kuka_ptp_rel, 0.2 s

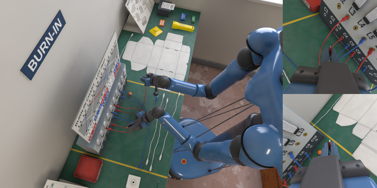R joints -13 3 109 -29 -75 55, 580 -209 920, 64 -33 -69, -62 -76 -21, 11. L joints -26 5 101 -37 -77 71, 567 122 889, 64 34 -69, 64 -74 23, 10. Torso joints 686. Base. Camera 437 434 2066, 10 -42 -90, -96 -27 2

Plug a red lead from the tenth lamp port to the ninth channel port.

R: PTP_REL {A1 4.15, A2 -1.15, A3 3.99, A4 9.41, A5 3.18, A6 -10.40}
R: GRIP(0.0)
L: PTP_REL {A1 -2.22, A2 -0.24, A3 1.90, A4 3.92, A5 3.49, A6 -4.11}
L: GRIP(0.0)
